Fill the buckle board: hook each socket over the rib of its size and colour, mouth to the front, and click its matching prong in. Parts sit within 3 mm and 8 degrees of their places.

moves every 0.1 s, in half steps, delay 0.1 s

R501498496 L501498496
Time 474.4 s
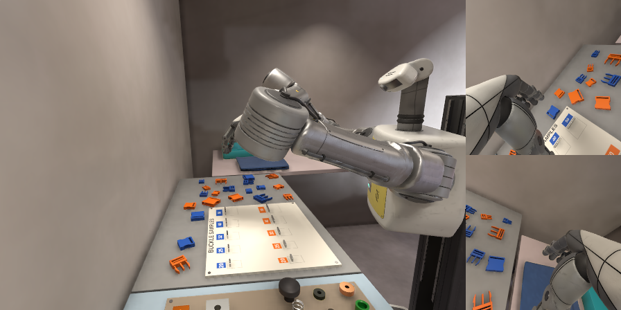C514 R549543564500600500405500531104t509490633i525612635m507613635r489613631e636551581 L513543445500600500595500469104t509510633i525388635m506387635r489387631e520511351

B500500504
B499500513
B498499526
R503496497 B496499540
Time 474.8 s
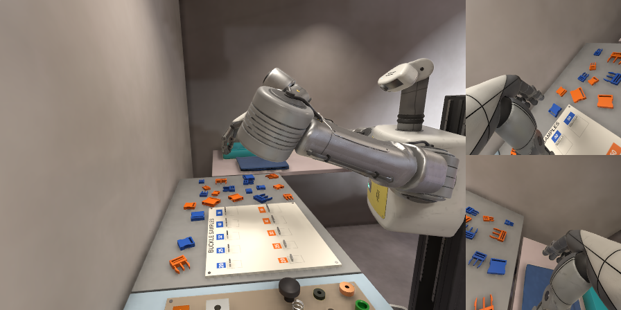C514 R546543562500600500404500528104t509490633i525612635m507613635r489613631e633551580 L512543442500600500596500472104t509510633i525388635m507387635r489387631e522511348

L503498497 B495499551
B495499561
B495499568
B494499573
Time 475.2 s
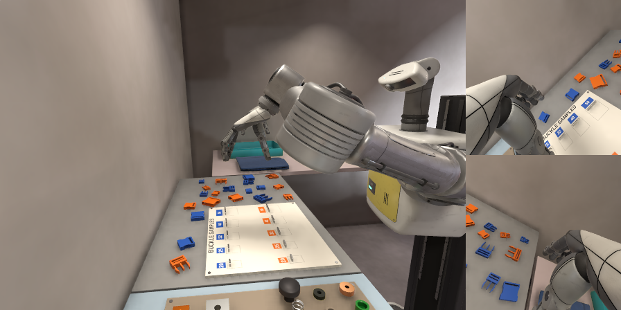C514 R527543543500600500401500512104t509490633i525612635m507613635r489613631e612551577 L513542419500600500599500488104t509510633i525388635m506387635r489387631e536511331

B493498575
B493498576
B494499574
B495499569
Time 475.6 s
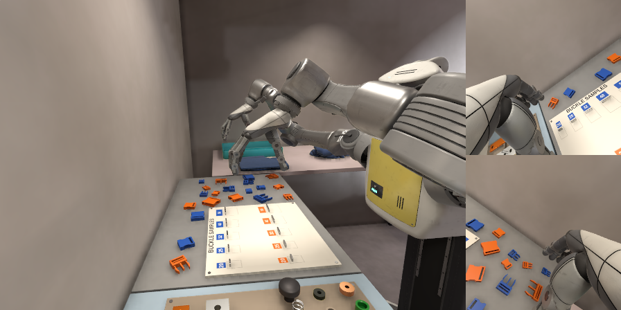C514 R506543514500600500401500490104t509490633i525612635m507613635r489613631e582550565 L520542390500600500599500510104t509510633i525388635m506387635r489387631e561511309

B495499561
B495499552
B496499540
B498499528
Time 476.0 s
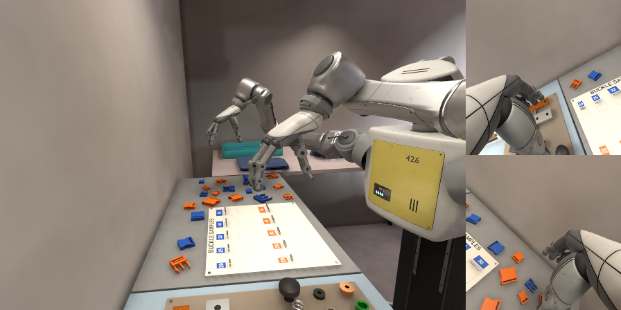C514 R494543487500600500404500473104t509490633i525612635m507613635r489613631e559550550 L530543368500600500596500527104t509510633i525388635m506387635r489387631e586511295

B499500514
hold
hold
hold
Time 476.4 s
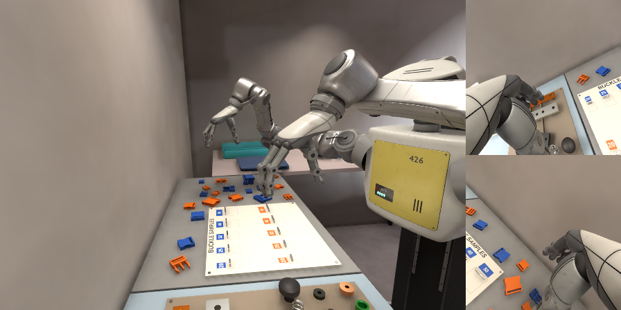C514 R492543482500600500405500469104t509490633i525612635m507613635r489613631e552551545 L532543363500600500595500531104t509510633i525388635m506387635r489387631e594511291

hold
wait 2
R502492499e497496497 L502492499e498496499
R502482499e497486497 L502482499e498486499
R504470499e499474498 L504472499e498476499
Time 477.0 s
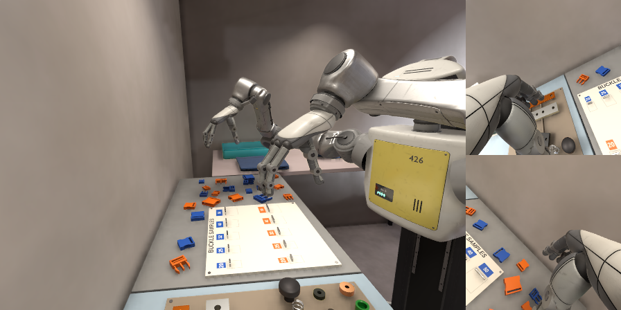C514 R492543482500600500405500469104t509490633i525612635m507613635r489613631e552550546 L532542364500600500595500531104t509510633i525388635m506387635r489387631e594510291

R504462499e499464498 L504464499e498466499
R502452499e499456498 L502454499e498458501
R502444499e495450497 L502444499e499454502
R502446499e495454495 L502448499e499456502
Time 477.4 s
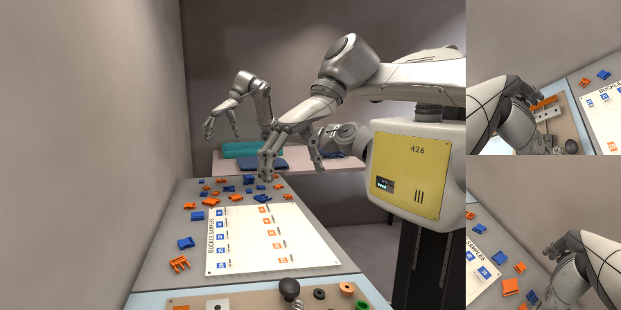C514 R492535482500600500405500469104t509490633i525612635m507613635r489613631e553542546 L532534364500600500595500531104t509510633i525388635m506387635r489387631e594502292

R504452499e495458497 L502452499e498458501
R502454499e497458497 L502456499e498460501
R502460499e499462498 L504460499e498464499
R504458499e499462498 L504458499e498462499
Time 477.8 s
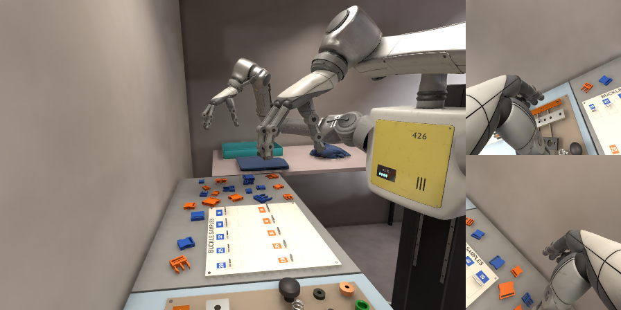C514 R492524482500600500405500469104t509490633i525612635m507613635r489613631e552532545 L532524364500600500595500531104t509510633i525388635m506387635r489387631e594493292

R504454499e497458497 L502456499e498460499
R502454499e497458497 L502454499e498460501
R502458499e497460497 L502458499e498462499
R502456499e497460497 L502458499e498462499
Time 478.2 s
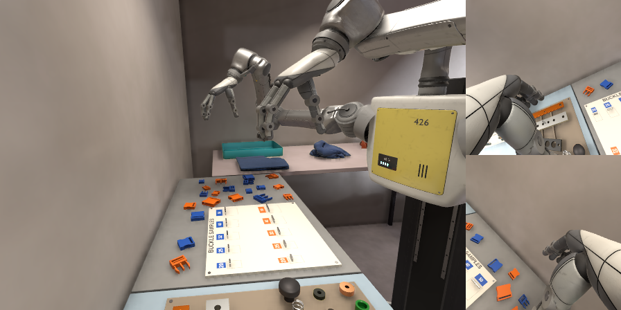C514 R492515482500600500405500469104t509490633i525612635m507613635r489613631e552523545 L532514364500600500595500531104t509510633i525388635m506387635r489387631e594484292

R504458499e499462498 L504460499e498462499
R504458499e499462498 L504460499e498462499
R504456499e497458497 L504456499e498460499
R502456499e497458497 L502456499e498460499
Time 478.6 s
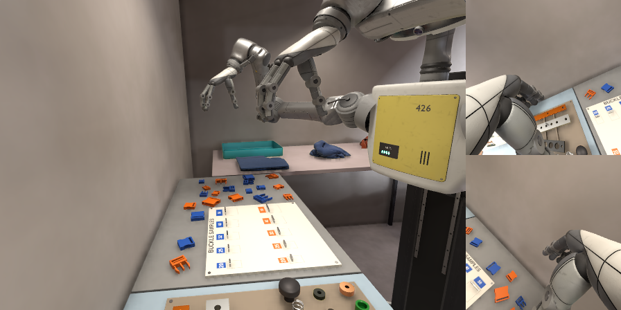C514 R492506482500600500405500469104t509490633i525612635m507613635r489613631e552514545 L532506364500600500595500531104t509510633i525388635m506387635r489387631e594475292

R502454499e497458497 L502454499e498460499
R502456499e497460497 L502458499e498462499
R504458499e499460498 L504460499e498462499
R504460499e499462498 L505460497e498462499
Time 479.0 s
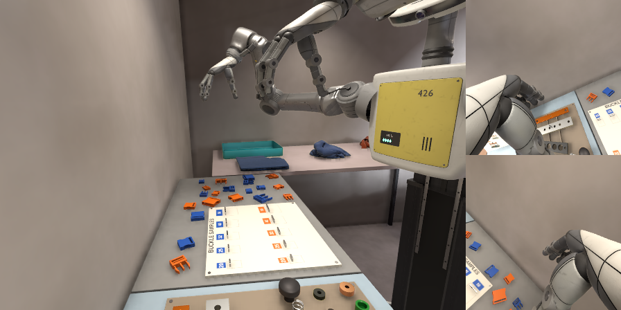C514 R492497482500600500405500469104t509490633i525612635m507613635r489613631e552505545 L532496364500600500595500531104t509510633i525388635m506387635r489387631e594465292

R504462499e498462499 L503462497e498464499
R502470499e500470500 L502472499e496470499
R502482499 L502482499
hold
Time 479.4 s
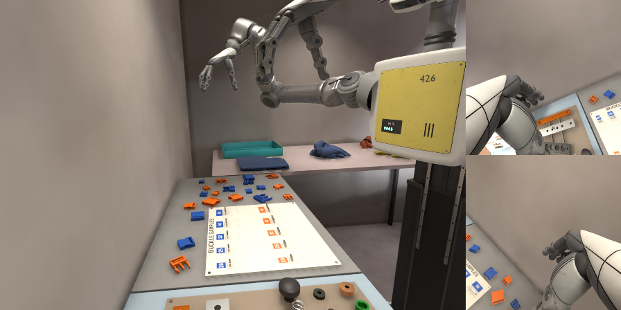C514 R492490482500600500405500469104t509490633i525612635m507613635r489613631e553497546 L532489364500600500595500531104t509510633i525388635m506387635r489387631e594457292

hold
hold
hold
hold
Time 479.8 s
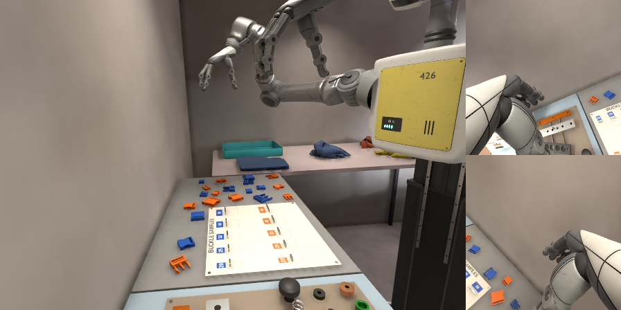C514 R492489482500600500405500469104t509490633i525612635m507613635r489613631e553497546 L532489364500600500595500531104t509510633i525388635m506387635r489387631e594457292

L504498499
Rr499486501
Rr499458493
Ri501500500r500436464
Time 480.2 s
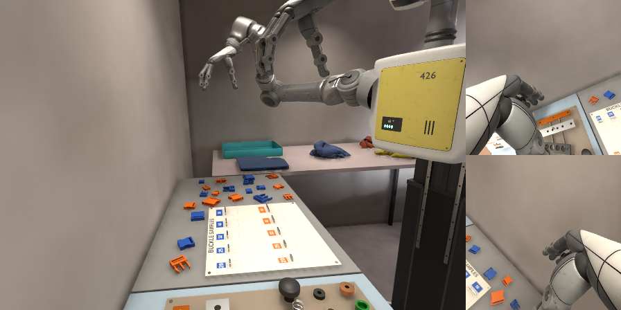C514 R492489482500600500405500469104t509490633i525612635m507613635r488603632e553497546 L532488364500600500595500531104t509510633i525388635m506387635r489387631e594457292

Rr501451446
Rr502478456
hold
Rr501499493
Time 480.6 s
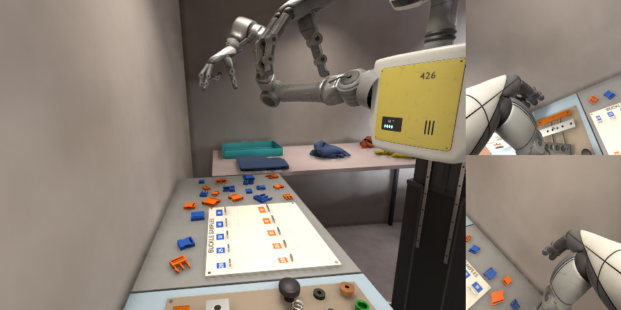C514 R492489482500600500405500469104t509490633i526612635m507613635r489543578e553497546 L532488364500600500595500531104t509510633i525388635m506387635r489387631e594457292

Rt500503501i500499500m500499500r500501495
R502502499500504500500t501506501i500495501m500496500e503494503 L503500495500502500500
R502508501500508500500t501509500i500492500m500493500e507492506 L506506487500504500500
R501528504500520500500t502510500i500491500m500490500e522484518 L506518469500512500500
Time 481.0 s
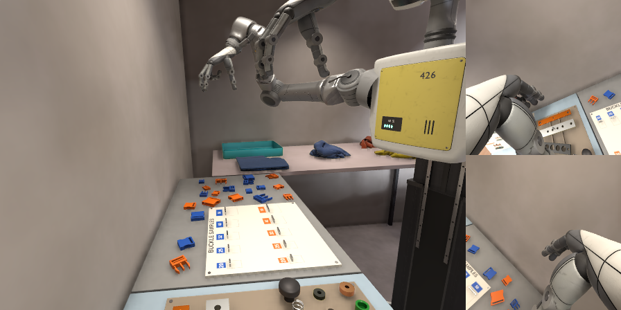C514 R492490482500600500404500471098t509495634i526608636m507610635r489544572e553496546 L532489363500600500595500530104t509510633i525388635m506387635r489387631e594457291

R498556508500536500500t502509500i500491500m500490500e536476528 L508532446500524500500
R495578511500550500500t502509500i500491500m500489500e529488522 L510544424502532501500
R494592515500560500500t502510500i500490500m500490500 L512554410502538501500
R490596516501564502500t501504500i500496500m500495500e498516501 L511558406500540500500
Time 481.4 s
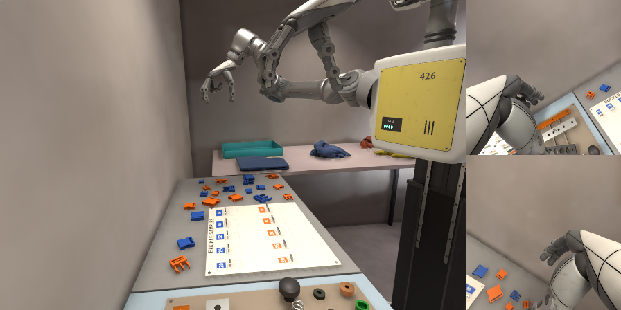C514 R490503484501600500400501501072t511507634i526595636m506596635r489544572e559493551 L533497351500600500599500511104t509510633i525388635m507387635r489387631e604464281

R489600518501566502500t501504500i500496500m500495500e489510495 L509560405500540500500
R491602518500566500500t500505500i500497500r500500499e481510487 L508558407501540502500
R491602518500566500500t500499500i500500499m501500500e472508480 L510560407501540502500
R489600518502566501500t500501500i500498500m500498500e467506475 L511560406500540500500
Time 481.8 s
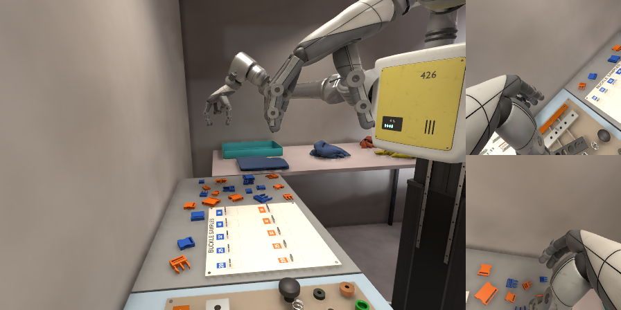C514 R488526488500600499412501548060t513514634i526590636m506590635r489544571e559495551 L534510331500600500598500481104t509510633i525388635m507387635r489387631e625474270

R489600518502566501500t501515499i499492500m500492499r500500499e463512469 L510562407500542500500
R489600518502566501500t500499500i500499500m500499500e458512464 L510566407500542500500
R489602518500566500500t500498500i501500500m500500501r500500501e458512462 L508572407500540500500
R490602520500566500500t499493500i500503500m500503500e459514460 L508574415500538500500
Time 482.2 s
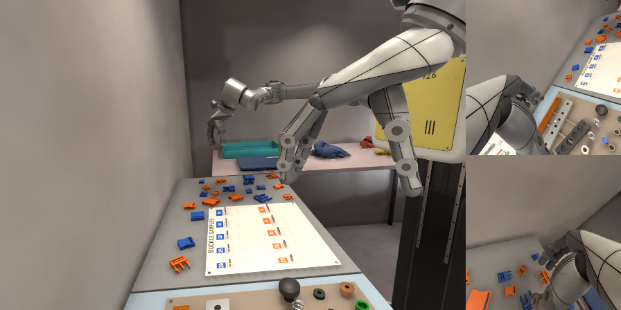C514 R485548492500600500446500584054t513517634i525587635m507587635r489544570e552496545 L536524311500600501588500452104t509510633i525388635m507387635r489387631e639479266

R490602520502566501500i500501500m500501500e461524459 L509568426498532501500
R490608520502566501500e461548452 L508552448498524501500
R489614520500566500500e467568452 L505532472498514499500
R491612518500560500500e475574454 L503514490498506499500
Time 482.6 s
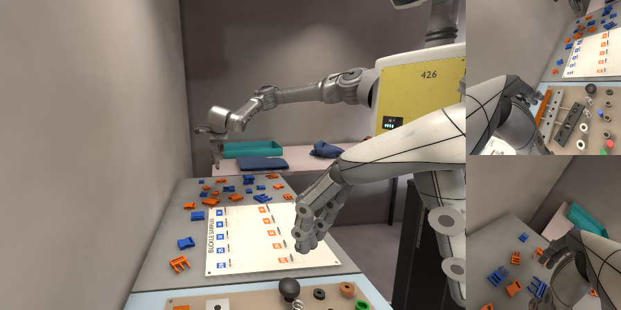C514 R482571496501600500492500600059t512513634i526588635m507589635r489544571e544502536 L537538296500600501575501434104t509510633i525388635m506387635r489387631e641484265

R493602517501552502500e482568458
R497576512501536502500
R498542506499520502500 L504498501
R501518502
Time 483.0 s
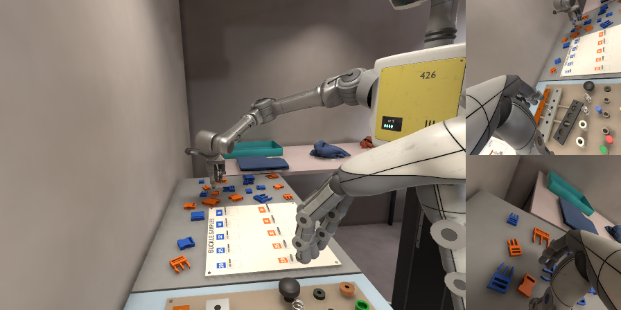C514 R480591499501600500526500597059t512513634i526588635m507589635r489544572e540516528 L537539296500600500574500433104t509510633i525388635m506387635r489387631e641485265

R502504501500502500500
hold
hold
hold
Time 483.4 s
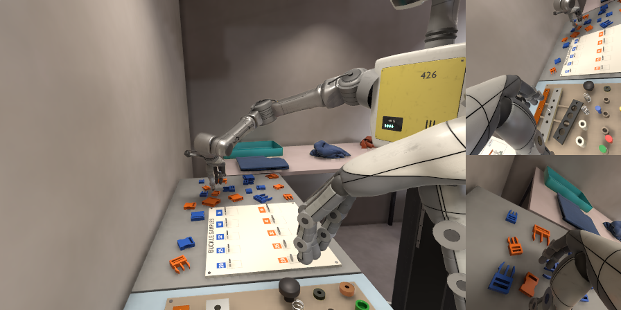C514 R480592499501600500528500596059t512513634i526588635m507589635r489544572e539517527 L537539295500600500574500433104t509510633i525388635m506387635r489387631e641485265

hold
hold
R504496501 L504496501
hold
L503496503
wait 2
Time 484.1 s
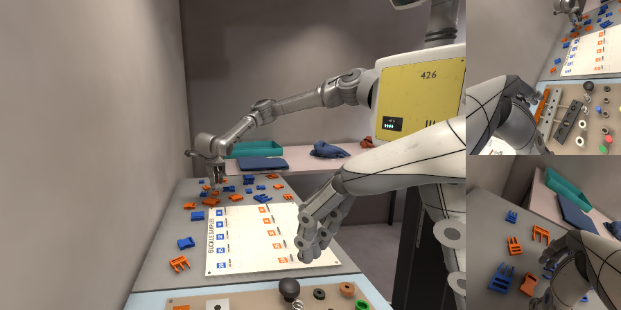C514 R481592499500600500528500596059t512513634i526588635m507589635r489544572e540517527 L537539296500600500574500433104t509510633i525388635m506387635r489387631e641485265

R499506502t500503500i500498500m500497500
R499514502t500505500m500498500
R501520502t501519497i499491499m500491498r500500498
R501522502499500502500t500502500i500498500m500498500r500499500
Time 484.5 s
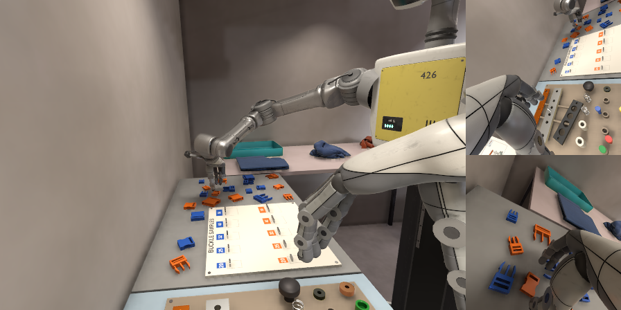C514 R480593499501600500528500596055t513516634i526587635m507587635r489544571e539518527 L537539296500600500574500433104t509510633i525388635m506387635r489387631e641485265

R501524504t500510499i500494500m500493499r500500499
R501524504t499492501i501502501m500502501r500500501
R501522502i500502500
R501516502
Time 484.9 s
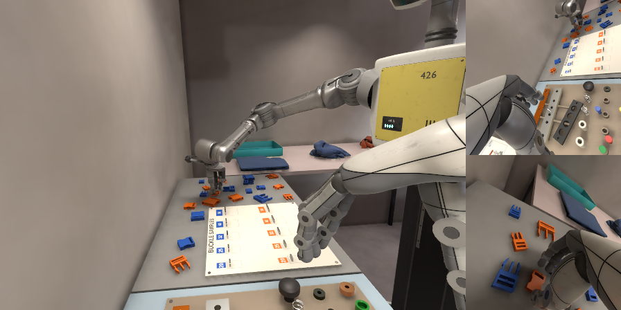C514 R480599500500600500528500596040t514525633i526581635m507581635r489544571e540521526 L537539296500600500574500433104t509510633i525388635m506387635r489387631e641485265

R501508502
R502502501
hold
hold
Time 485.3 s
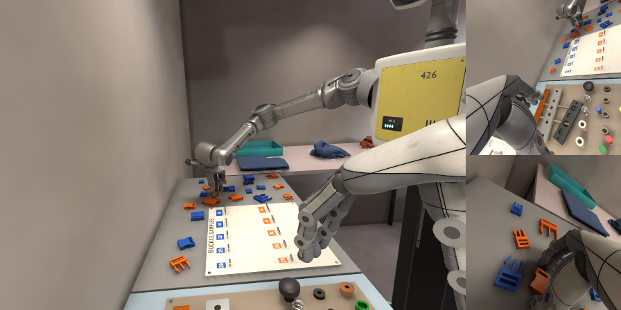C514 R480601500500600500528500596050t513518634i525584635m507584635r489544571e540522525 L537539296500600500574500433104t509510633i525388635m506387635r489387631e641485265

R502504501
R502506501 L502498501
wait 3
R502502501t501504500i500497500m500497500
R502498501t501505500i500495500m500495500
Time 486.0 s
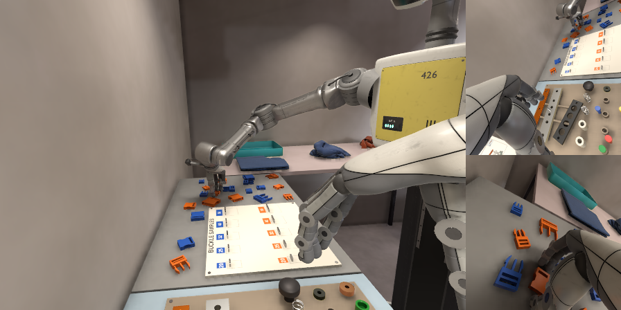C514 R480601500500600500528500596050t513518634i525584635m507584635r489544571e540522525 L537539296500600500574500433104t509510633i525388635m506387635r489387631e641485265

R502496501
Rt501504500i500496500m500496500
Rt500503500i500496500m500496500
Rt500503500i500496500m500496500
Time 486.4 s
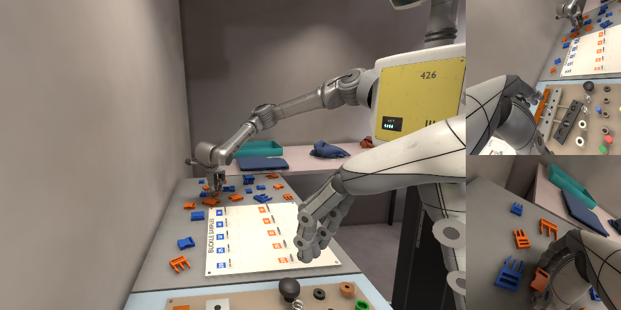C514 R480601500500600500528500596039t514523634i525578635m507578635r489544571e540522526 L537539296500600500574500433104t509510633i525388635m506387635r489387631e641485265

Rt500503500i500496500m500496500
Rt500500501i500496500m500496500
Ri500501500m501500500
Rt500506499i500499500m500499500r500500499
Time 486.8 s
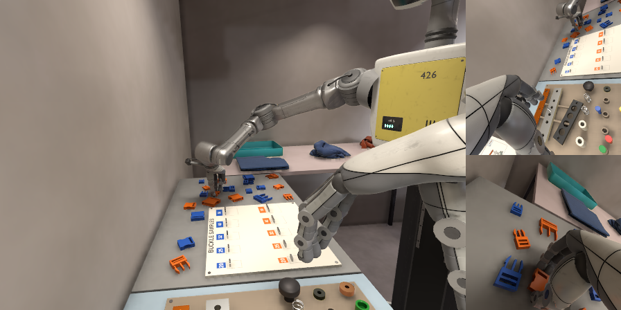C514 R480601500500600500528500596035t514523635i525574635m507574635r489544571e540522526 L537539296500600500574500433104t509510633i525388635m506387635r489387631e641485265

R502498501t501511497i500497499m500498499r500500497
R502488501t501512497i499495499m499495498
R502476501t501510498r500500497
R503462497t501510498i499493499m500493498r500500497
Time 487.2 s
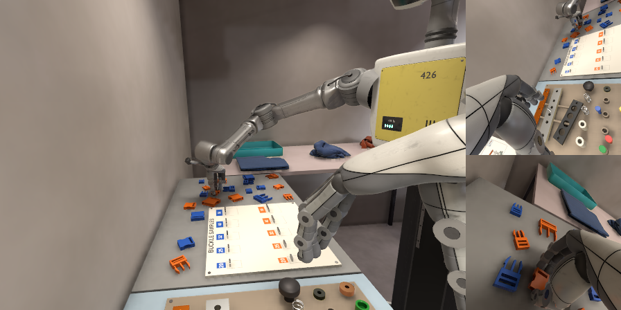C514 R480599500500600500528500596033t515526634i525575635m507575635r489544569e540522526 L537539296500600500574500433104t509510633i525388635m506387635r489387631e641485265

R506452491500496500500t501510498r500500497e495474505
R518448470500484500500t501511498i500494499r500500497e495472505
R531450444500472500500t501511498r500501497e494478500
R545464417500460500500t501511498r500501497
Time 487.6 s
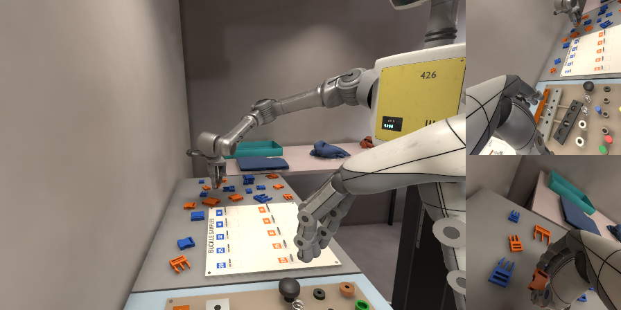C514 R482590496499600500520500598033t514525634i525574635m507574635r489544565e540517528 L537539296500600500574500433104t509510633i525388635m506387635r489387631e641485265

R556478397501452498500t501511498r500501497
R561490388501448498500t501511498e480504468
R559498385498446499500t501511498r500501498e472492459
R559500387498446499500t501511498m499495499e471500453
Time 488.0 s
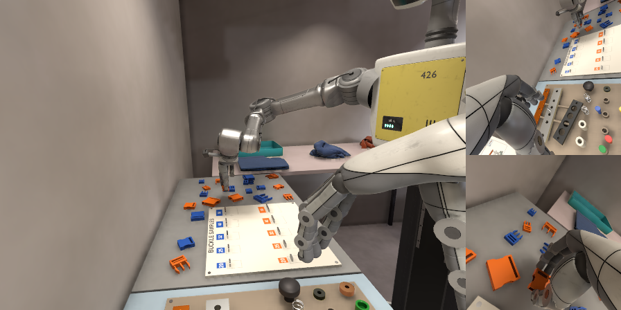C514 R494586473499600501484499599033t514525634i526574635m507574635r489545561e538516525 L537539296500600500575500433104t509510633i525388635m506387635r489387631e641485265

R561500386499446498500t501511498r500501499e473516445
R563500386501446498500t501511498e473522437
R563500388500446500500t501511498m500494498e469506432
R561498388498446499500t501511498e465492422
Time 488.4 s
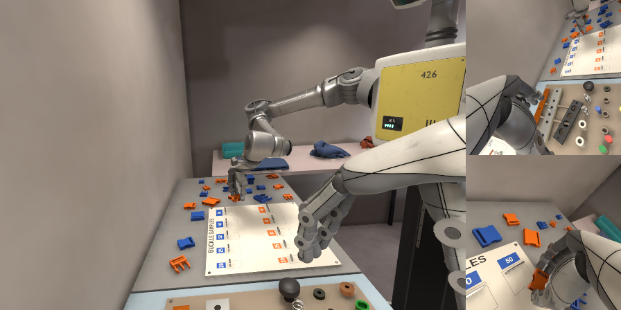C514 R507586449500600501446499584033t514525634i526574635m506574635r489546560e532518514 L537539296500600500574500433104t509510633i525388635m506387635r489387631e641485265

R559498387498446499500t501511498e470498419
R561500388498446499500t501511498e477510415
R560500390498446499500t501511498e482510412
R560500390498446499500t501511498
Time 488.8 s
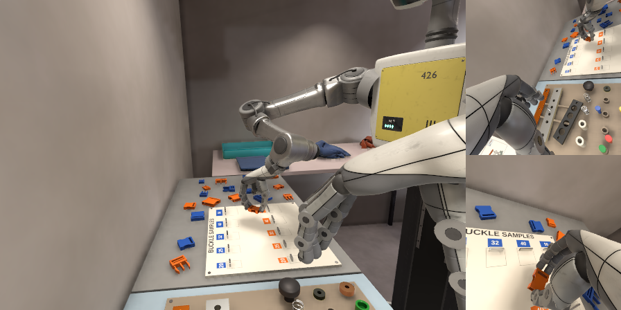C514 R519586424499600500417499556033t514525634i526574635m507574635r489546560e525518496 L537539295500600500574500433104t509510633i525388635m506387635r489387631e641485265

R560504390499446498500t501511498
R560514390499446498500t501511498e496510408
R558522391498448499500t501511498e499508409
R553528402498452499500t501511498e505510419
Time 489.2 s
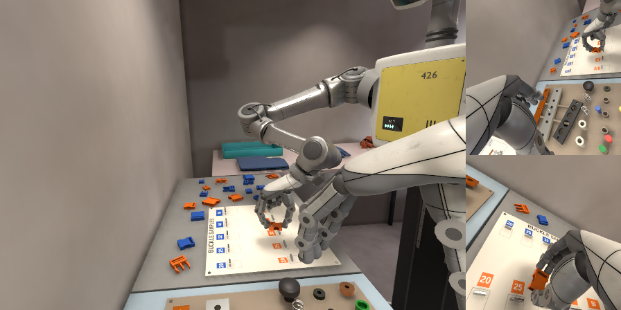C514 R532588399500600501402500519033t514525634i526574635m507574635r489546560e523520476 L537539295500600500574500433104t509510633i525388635m506387635r489387631e641485265

R544530419498460499500t501511498e509512434
R530524448498474499500t501511498e507508458
R515518475498486499500t501511498
R504510493496494499500t501511498
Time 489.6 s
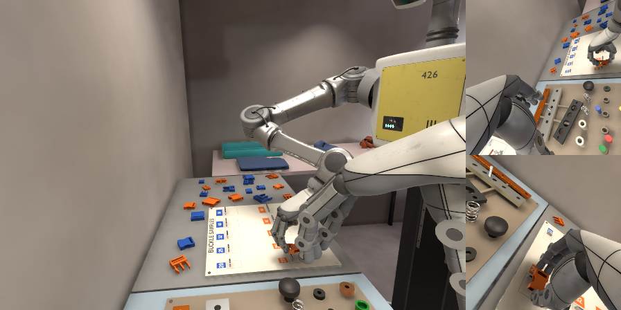C514 R540594384499600501400499493033t514525634i526574635m507574635r489546560e524522461 L537539295500600500574500433104t509510633i525388635m506387635r489387631e641485265

R500502500t501511498
Rt501511498
Rt501511498
Rt501511498
Rt501511498
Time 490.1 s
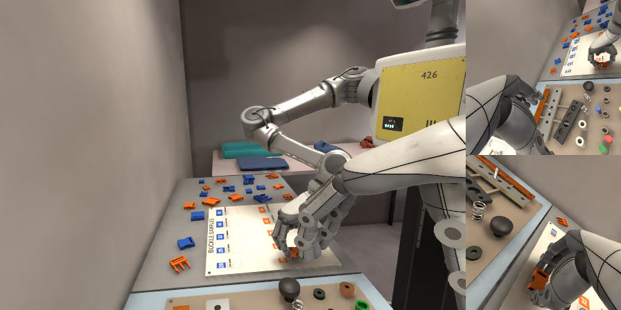C514 R540595383500600500400500492033t514525634i526574635m507574635r489546560e524523461 L537539295500600500574500433104t509510633i525388635m506387635r489387631e641485265

R501500504t501511498
Rt501511498
Rt501511498
Rt501511498
Rt501511498
Rt501511498
R501500502501500502500t501511498
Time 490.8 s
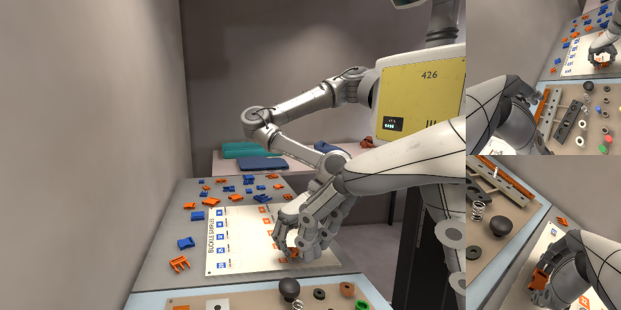C514 R540595383500600499400500492033t514525634i526574635m507574635r489546560e524523461 L537539295500600500574500433104t509510633i525388635m506387635r489387631e641485265

R501504502501500504500t501511498
R500508500t501511498
R502510501t501511498
R501510502t501511498
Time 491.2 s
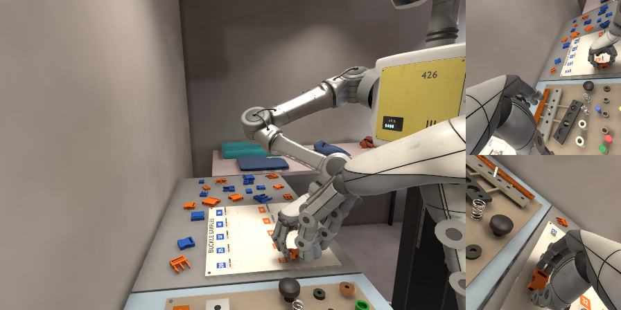C514 R540596383498600500400498492033t514525634i526574635m507574635r489546560e525524460 L537539295500600500574500433104t509510633i525388635m506387635r489387631e641485265

R501512502t501511498
R501512502t501511498
Rt501512498
Rt501512498
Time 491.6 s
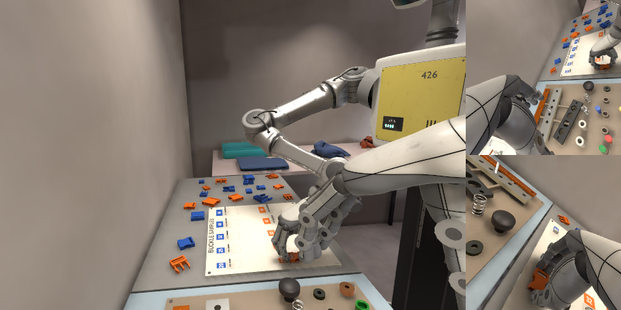C514 R540599383498600500400498492033t514525634i526574635m507574635r489546560e525526460 L537539295500600500574500433104t509510633i525388635m506387635r489387631e641485265

Rt501511498
Rt501511498
Rt500506499i500497499m500497499
R501496502t500501500i500500501m500499500
Rt500499500i500501500m500501500
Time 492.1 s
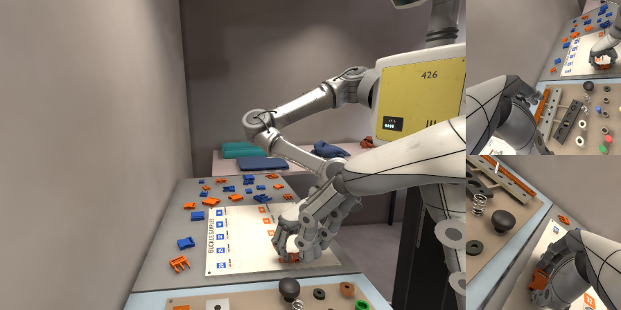C514 R540599383498600500400498492033t514525634i526574635m507574635r489546560e525526460 L537539295500600500574500433104t509510633i525388635m506387635r489387631e641485265

Ri500501500
Rt500499500m500501500
Ri500502500m500501500
R501496502t499495500i500505500m500505500r500500501
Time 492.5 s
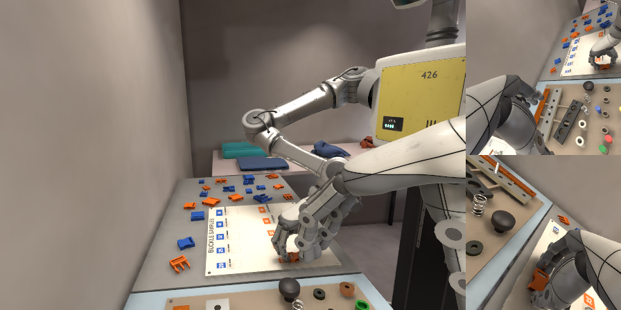C514 R540599383498600500400498492037t514523634i526576636m507576635r489546560e525526460 L537539295500600500574500433104t509510633i525388635m506387635r489387631e641485265

R501492502t499493500i500508500m500508500r500498505
R501488502t499495500r500499506
R501482502r500499506
R499474504r500499506
